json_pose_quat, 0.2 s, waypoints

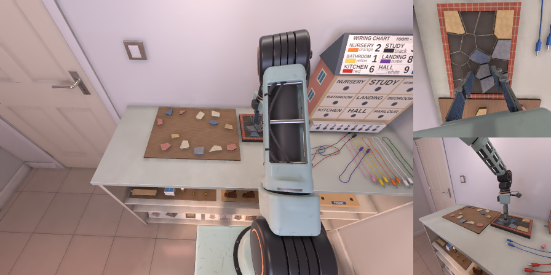R 618 -112 47, 2 -7 -100, -97 -26 0, 49. Base. Camera -4 137 706, 62 2 -78, 3 -100 0
{"arm": {"position": [0.618, -0.112, 0.047], "rotation": [0.022, 0.792, -0.610, 0.029], "gripper": 0.049}, "base": [0.000, 0.000, 0.000]}

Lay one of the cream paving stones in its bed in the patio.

{"arm": {"position": [0.617, -0.111, 0.055], "rotation": [0.022, 0.800, -0.599, 0.029]}}
